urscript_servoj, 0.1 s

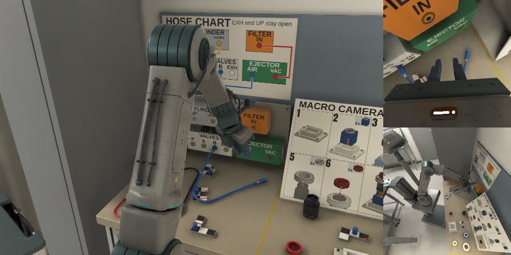R joints -24 24 1 108 -28 27 53, 590 195 944, 45 -3 -89, -8 -100 -1, 26. Torso joints 466. Base. Camera -175 -371 1490, 62 65 -43, 71 -70 -4
servoj([-0.4253, 0.4164, 0.0144, 1.8816, -0.4959, 0.4797, 0.9194])
rq_move(196)
set_torso([0.466])
set_base([0.000, 0.000, 0.0000])

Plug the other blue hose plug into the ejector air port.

servoj([-0.4316, 0.4254, -0.0618, 1.8932, -0.5029, 0.4834, 1.0181])
set_base([0.000, 0.000, -0.0001])
